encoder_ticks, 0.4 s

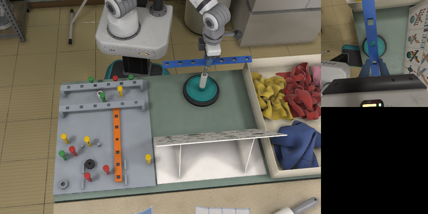R joints -53 16 99 0 65 -50, 359 399 219, 0 0 -100, 98 21 0, 26. Torso joints 470. Camera 1157 313 1208, -50 -6 -87, -13 99 1
1444,2230,3174,2053,2788,1485,26,470

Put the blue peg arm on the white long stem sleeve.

1442,2237,3178,2046,2781,1488,1,470
